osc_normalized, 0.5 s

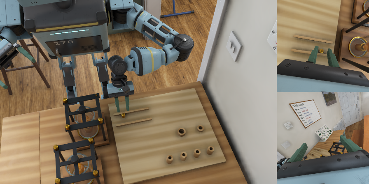R 516 -144 449, 75 66 -7, 63 -75 -20, 110. L 476 186 83, 46 0 -89, 1 -100 1, 31. Base. Camera 1162 147 1134, -59 9 -81, 17 99 -1

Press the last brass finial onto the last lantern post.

[0.000, 0.000, 0.000, 0.000, 0.000, 0.000, -1.00, 0.001, 0.003, -0.077, 0.000, 0.000, 0.000, 0.44, 0.000, 0.000, 0.000]
